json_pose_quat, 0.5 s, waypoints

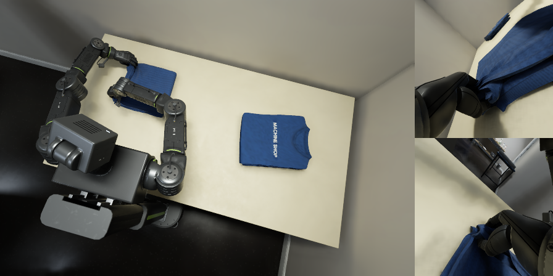R 425 237 16, 0 -4 -100, 12 99 -4, 6, tips 13 34 102, 17 53 105, 3 52 104, -11 50 103, -24 50 92. L 635 232 16, 12 -26 -96, -15 95 -28, 6, tips 13 -35 102, 18 -54 105, 4 -54 105, -11 -51 103, -23 -50 92. Base. Camera 28 -332 1156, 26 4 -96, 26 -97 3
{"right": {"position": [0.425, 0.237, 0.016], "rotation": [0.001, 0.058, 0.998, -0.022], "gripper": 0.006, "thumb": [0.013, 0.034, 0.102], "index": [0.017, 0.053, 0.105], "middle": [0.003, 0.052, 0.104], "ring": [-0.011, 0.050, 0.103], "little": [-0.024, 0.050, 0.092]}, "left": {"position": [0.635, 0.232, 0.016], "rotation": [0.047, -0.082, 0.986, -0.136], "gripper": 0.006, "thumb": [0.013, -0.035, 0.102], "index": [0.018, -0.054, 0.105], "middle": [0.004, -0.054, 0.105], "ring": [-0.011, -0.051, 0.103], "little": [-0.023, -0.050, 0.092]}, "base": [0.000, 0.000, 0.000]}

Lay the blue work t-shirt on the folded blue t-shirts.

{"right": {"position": [0.425, 0.234, 0.028], "rotation": [0.000, 0.058, 0.998, -0.023], "gripper": 0.000, "thumb": [0.017, 0.058, 0.089], "index": [0.017, 0.037, 0.099], "middle": [0.003, 0.045, 0.101], "ring": [-0.011, 0.047, 0.102], "little": [-0.023, 0.049, 0.092]}, "left": {"position": [0.635, 0.229, 0.029], "rotation": [0.047, -0.082, 0.987, -0.131], "gripper": 0.000, "thumb": [0.016, -0.058, 0.090], "index": [0.017, -0.036, 0.098], "middle": [0.004, -0.045, 0.101], "ring": [-0.010, -0.047, 0.102], "little": [-0.023, -0.049, 0.092]}}
